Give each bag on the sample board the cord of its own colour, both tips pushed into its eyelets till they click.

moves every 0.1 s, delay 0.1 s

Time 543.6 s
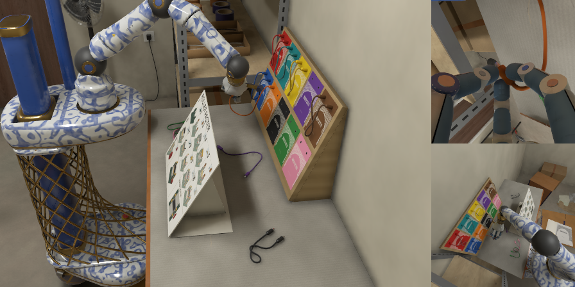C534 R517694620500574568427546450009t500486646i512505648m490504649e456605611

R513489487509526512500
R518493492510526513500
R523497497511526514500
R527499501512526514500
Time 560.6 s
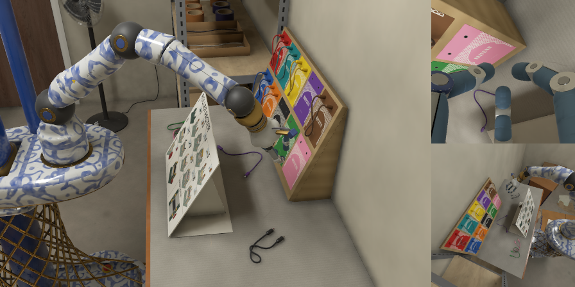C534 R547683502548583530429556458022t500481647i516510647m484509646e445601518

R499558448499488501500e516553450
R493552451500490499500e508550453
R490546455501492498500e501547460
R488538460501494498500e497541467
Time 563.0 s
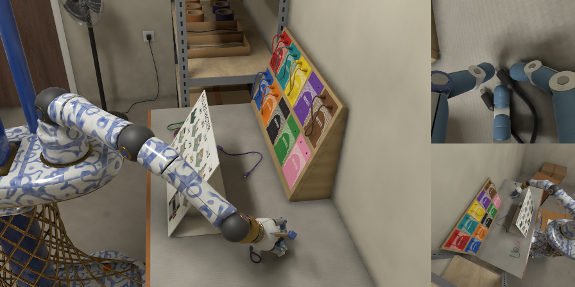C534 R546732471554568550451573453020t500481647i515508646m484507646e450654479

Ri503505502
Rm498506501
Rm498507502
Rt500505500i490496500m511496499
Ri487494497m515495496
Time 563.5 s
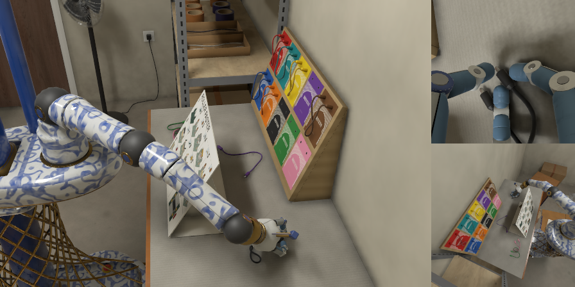C534 R546732471552568551452573452019t500481647i515507645m484507646e450659480

Ri488495497m513496496
Rt500502500i493501498m508501498
Ri493503498m508503498
Rm507503498
hold
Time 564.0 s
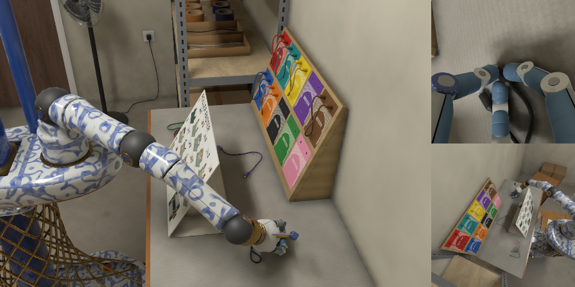C534 R546733471552568551452573452009t500486647i511503646m489503646e450660480

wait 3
R500498501
R500495501
R500490500
R499487500
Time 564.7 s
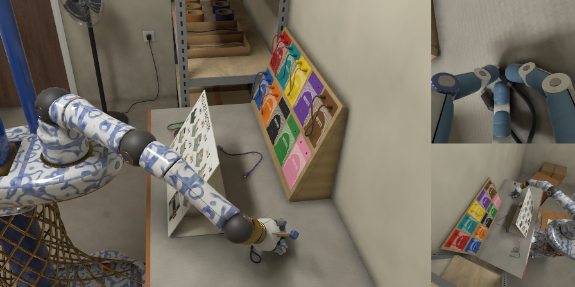C534 R546732472552568551451573452010t500486647i511505647m489505647e450658480

R499486500
R500486500
R500491500500499500500
hold
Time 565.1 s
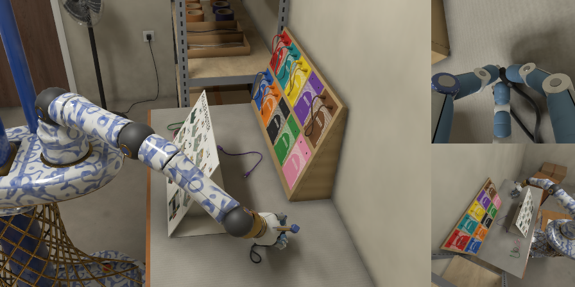C534 R546726472552569551451573452010t500486647i511506647m488505647e450652480

hold
hold
hold
R499484502
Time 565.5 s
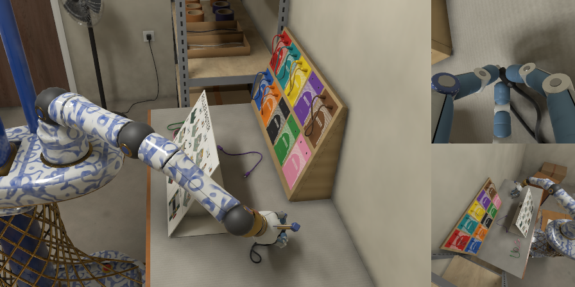C534 R546726472551569552452573451010t500486647i511506647m488505647e450652480

R498467504
R497454506i492498497
R498447507i490497497
R498444508i489496497
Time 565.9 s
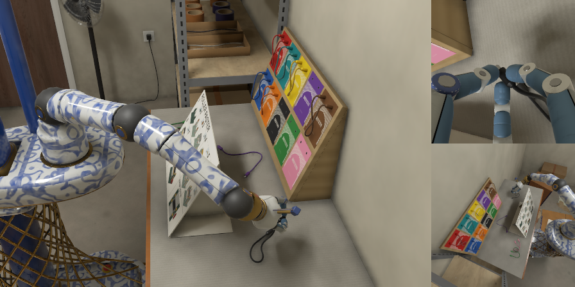C534 R545710473552568551452573451010t500486647i511506647m488505647e449640480

R497443508
R497443508i489497496
R497444508m509499496
R498445508501500500500
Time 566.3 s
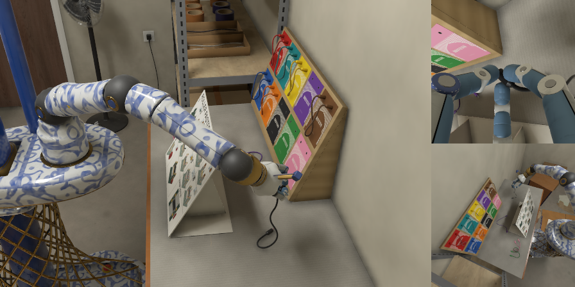C534 R544685477552569551452573451009t500486647i509503648m487506647e445622484

R498444508
R498444508
R497446507
R498455506
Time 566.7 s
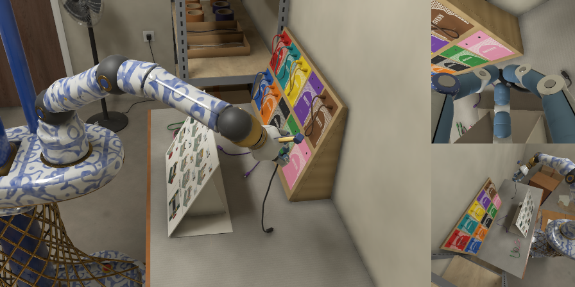C534 R543660480552568551452573452009t500486647i509503648m487506647e441611489

R499467505
R500482503
hold
hold
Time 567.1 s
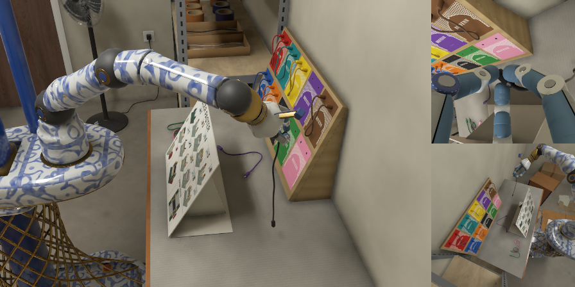C534 R542648482552568552452573452009t500486647i509503648m487506647e440608491

hold
hold
hold
R500500499
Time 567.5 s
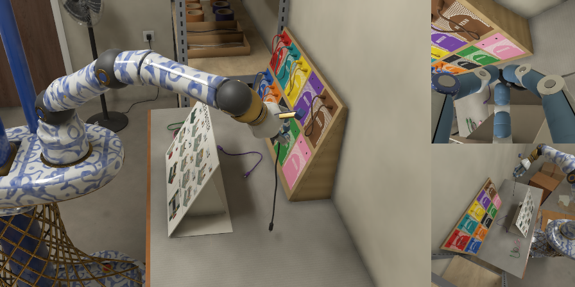C534 R542648482552568552452573452009t500486647i509503648m487506647e440608491

hold
hold
R500500500
hold
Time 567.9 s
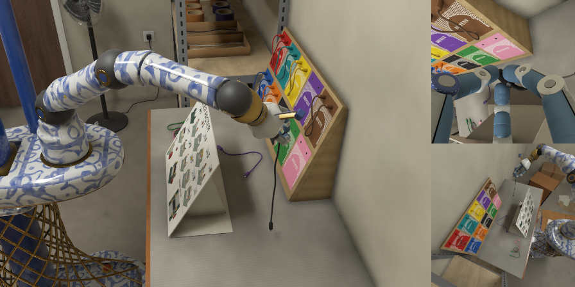C534 R542648482552568552452573452009t500486647i509503648m487506647e440608491

hold
B501501500
B507508500
B516519500
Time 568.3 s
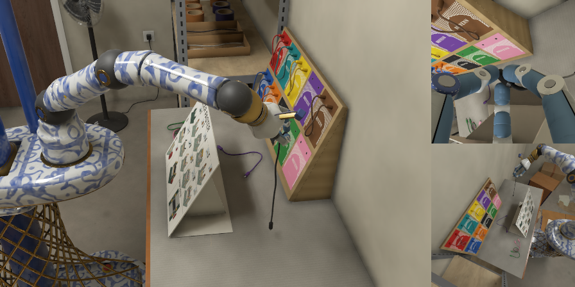C534 R543648482552568552452573452009t500486647i509503648m487506647e440608491

B524528500
B528533500
B526531499
B520523499
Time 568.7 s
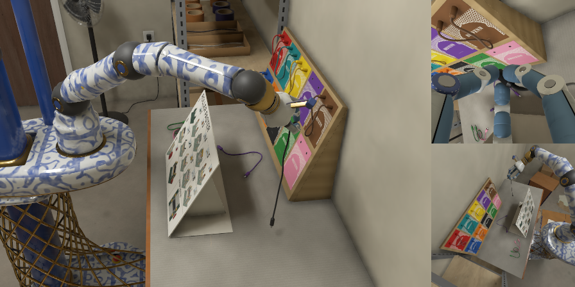C534 R552648497552568552452573452009t500486647i509503648m487506647e448608503

B510512500
hold
hold
hold
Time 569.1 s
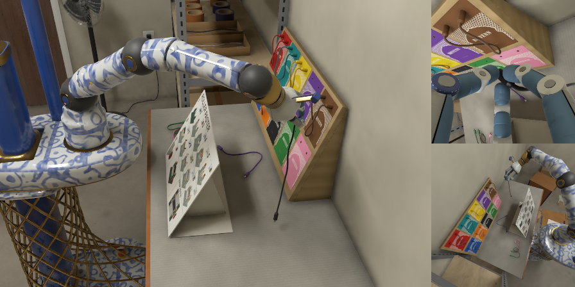C534 R555648501552568552452573452009t500486647i509503648m487506647e453608510

hold
hold
hold
hold
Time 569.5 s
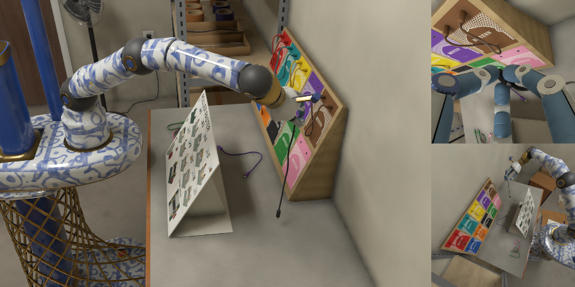C534 R555648501552568552452573452009t500486647i509503648m487506647e453608510

hold
hold
hold
hold
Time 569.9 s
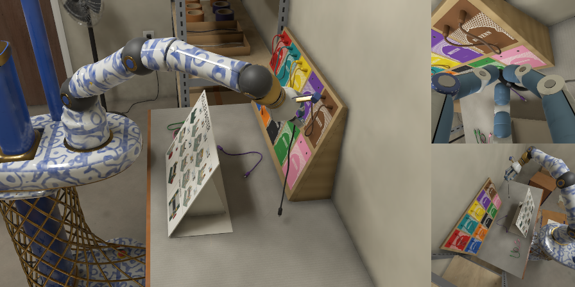C534 R555648501552568552452573452009t500486647i509503648m487506647e453608510

R486499507501503500500
R472499515502508499500
R463497520502514497500
R462499521501518496500
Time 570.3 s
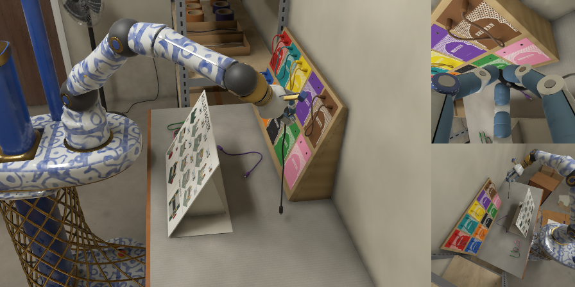C534 R547648505558566548449575458009t500486647i509503648m487506647e445597514

R462501526498519495500
R463500537494518494500
R467501547490515493500
R474502552487512494500
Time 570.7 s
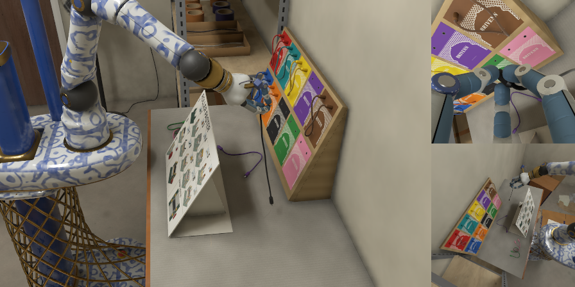C534 R532647519575560526448579469009t500487647i509503648m487506647e420577531

R480502551486508496500
R485502546488505498500
R488501541489503498500
R490501536490502499500
